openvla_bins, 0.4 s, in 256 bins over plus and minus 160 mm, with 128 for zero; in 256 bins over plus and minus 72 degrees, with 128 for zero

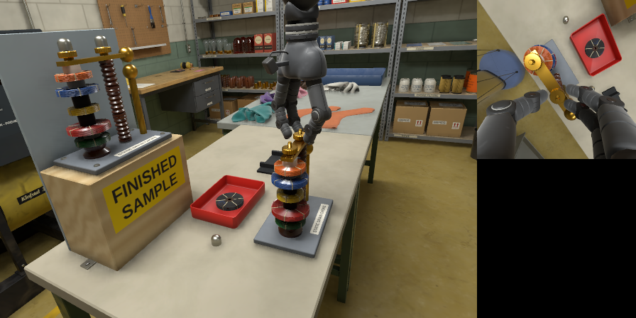R 131 -59 613, 8 91 41, -46 -34 82, 30, tips 0 -27 177, 15 26 178, -15 25 178. Base. Camera 1306, -8 -91 -41

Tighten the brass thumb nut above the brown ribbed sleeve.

128 128 128 128 128 128 41 128 131 128 128 125 127 128 124 128 128 128 128
